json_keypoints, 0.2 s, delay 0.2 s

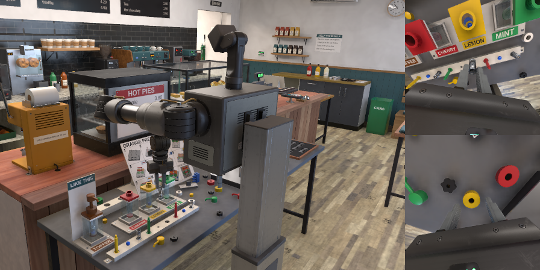R 383 -382 46, 0 0 -100, 70 -71 0, 58. L 382 61 180, 0 0 -100, -42 -91 0, 18. Base. Camera -676 1013 856, 62 -73 -29, -75 -66 3
{"right": {"points": [383.4, -381.9, 166.1, 356.0, -354.0, 46.2, 410.3, -409.3, 46.0]}, "left": {"points": [382.5, 61.2, 300.0, 374.3, 44.0, 180.0, 390.4, 78.5, 180.0]}, "base": [0.0, 0.0, 0.000]}

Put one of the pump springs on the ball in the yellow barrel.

{"right": {"points": [383.3, -381.8, 166.4, 356.0, -353.9, 46.5, 410.3, -409.2, 46.3]}, "left": {"points": [452.4, 53.0, 356.9, 445.2, 37.3, 236.9, 459.8, 68.5, 236.9]}}
